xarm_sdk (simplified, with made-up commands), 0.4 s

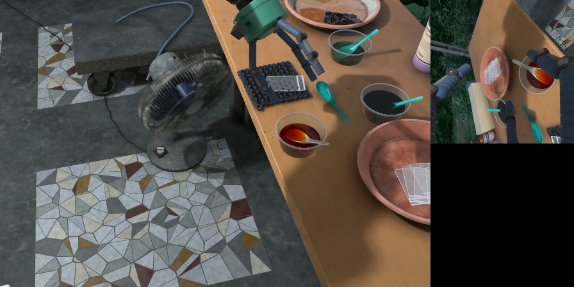R 1062 202 179, 36 -75 -55, -90 -12 -42, 119. Camera 700 -502 841, 16 65 -74, 97 -24 0
arm.set_servo_cartesian([1062.2, 202.1, 179.3, -142.5, -46.2, -111.1])
arm.set_gripper_position(789)

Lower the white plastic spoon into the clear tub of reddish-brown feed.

arm.set_servo_cartesian([1052.4, 222.4, 193.7, -147.2, -43.0, -107.8])
arm.set_gripper_position(848)
